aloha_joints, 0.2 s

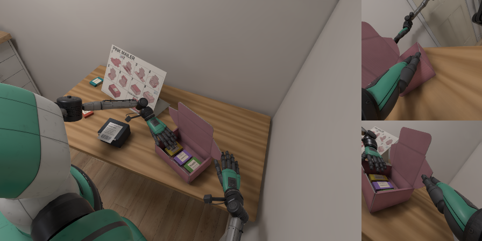R joints 24 56 -36 94 106 -28 -42, 534 -209 100, 26 43 -86, 74 49 47, 30, tips 56 104 74, 25 144 96, 4 154 102, -18 145 97, -39 120 89. L joints 52 38 -66 60 124 -66 -94, 497 140 18, -2 -32 -95, 1 95 -32, 27, tips 57 -107 68, 27 -143 97, 4 -153 102, -18 -145 97, -40 -123 85. Torso joints 357. Base. Camera 73 -373 937, 50 45 -74, 72 -70 6
[0.916, 0.664, -1.159, 1.046, 2.171, -1.155, -1.637, 0.28, 0.057, -0.107, 0.068, 0.027, -0.143, 0.097, 0.004, -0.153, 0.102, -0.018, -0.145, 0.097, -0.040, -0.123, 0.085, 0.424, 0.983, -0.630, 1.633, 1.851, -0.486, -0.725, 0.31, 0.056, 0.104, 0.074, 0.025, 0.144, 0.096, 0.004, 0.154, 0.102, -0.018, 0.145, 0.097, -0.039, 0.120, 0.089, 0.357, 0.000, 0.000, 0.000]

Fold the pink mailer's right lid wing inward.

[0.910, 0.656, -1.178, 1.043, 2.135, -1.120, -1.643, 0.35, 0.055, -0.100, 0.081, 0.026, -0.143, 0.097, 0.004, -0.153, 0.102, -0.018, -0.145, 0.097, -0.040, -0.122, 0.086, 0.357, 1.033, -0.628, 1.723, 1.838, -0.431, -0.697, 0.31, 0.055, 0.104, 0.075, 0.027, 0.143, 0.097, 0.004, 0.154, 0.102, -0.018, 0.145, 0.098, -0.040, 0.123, 0.086, 0.357, 0.000, 0.000, 0.000]
